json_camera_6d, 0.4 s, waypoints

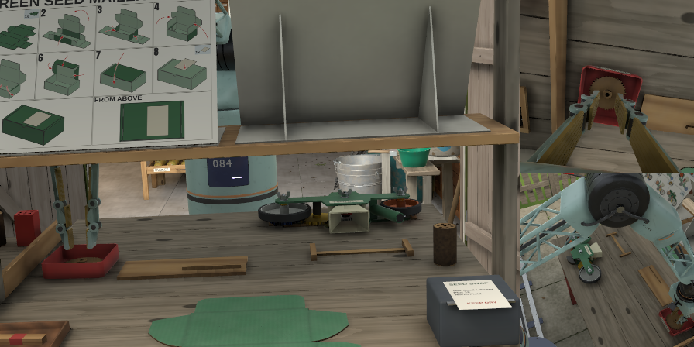R -382 134 1622, 5 99 10, 100 -5 -4, 34. Camera 1363, -5 -98 -21
{"arm": {"position": [-0.382, 0.134, 1.622], "rotation": [0.031, -0.099, 0.995, 0.998, -0.046, -0.036], "gripper": 0.034}}

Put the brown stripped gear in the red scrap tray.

{"arm": {"position": [-0.382, 0.131, 1.621], "rotation": [0.031, -0.103, 0.994, 0.998, -0.047, -0.036], "gripper": 0.034}}
